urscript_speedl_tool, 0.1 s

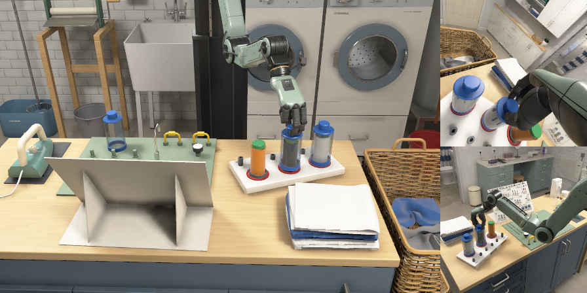R 220 675 1260, 1 100 0, 27 0 -96, 30, tips 19 31 148, 31 80 150, 7 80 150, -13 51 68. Camera 1725, -1 51 86, 100 2 0

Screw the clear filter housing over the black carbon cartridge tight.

speedl(in_tool([0.000, 0.000, 0.000, 0.05, 0.00, 1.37]), a=5)
rq_move(222)
set_thumb([0.000, 0.000, 0.000])
set_index([0.000, 0.000, 0.000])
set_middle([0.000, 0.000, 0.000])
set_ring([0.000, 0.000, 0.000])
